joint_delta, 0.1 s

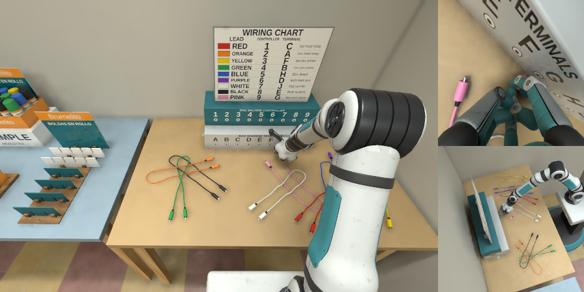R joints 13 30 109 31 16 57, 667 -99 854, 46 4 -89, -11 -99 -11, 20, tips 0 23 109, 11 -4 147, 16 20 150, 3 -4 127, 22 9 83. Torso joints 608. Base. Head 0 45. Camera 23 186 1557, 71 0 -71, 0 -100 0

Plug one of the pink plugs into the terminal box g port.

R500490502486511518506t500505491i500503500m495496498r505493489l498498511 B500500500
